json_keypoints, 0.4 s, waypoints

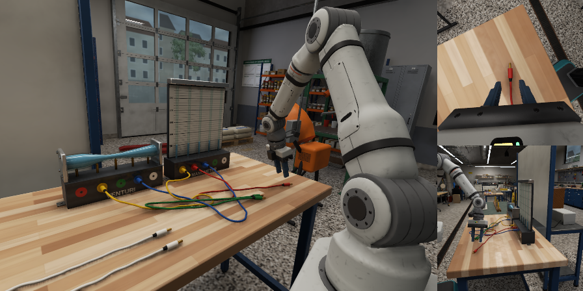R 391 -418 916, -17 -28 -94, -85 53 0, 38. Camera 93 450 1237, 57 -78 -25, -80 -60 6
{"arm": {"points": [411.7, -383.7, 1029.3, 415.7, -433.2, 916.2, 366.1, -402.4, 916.1]}}

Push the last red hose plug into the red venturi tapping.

{"arm": {"points": [408.2, -388.4, 1023.1, 411.8, -438.1, 910.1, 362.5, -406.7, 909.8]}}
